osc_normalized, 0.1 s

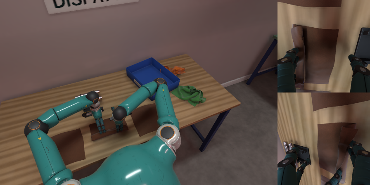R 420 -114 75, 49 -8 -87, -86 14 -49, 126, tips 0 -76 145, 12 74 146, -12 74 147. L 473 -19 49, -1 0 -100, 99 -15 -1, 126, tips 0 75 145, 12 -74 147, -12 -74 146. Base. Camera -181 104 977, 58 -37 -72, -53 -85 1

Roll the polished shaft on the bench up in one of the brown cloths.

[0.016, -0.006, 0.005, 0.000, 0.000, 0.000, -1.00, 0.000, 0.000, 0.000, 0.000, 0.000, 0.000, 0.000, 0.000, 0.000, 0.000, 0.000, 0.000, 0.000, 0.000, 0.000, -1.00, 0.000, 0.000, 0.000, 0.000, 0.000, 0.000, 0.000, 0.000, 0.000, 0.000, 0.000, 0.000]
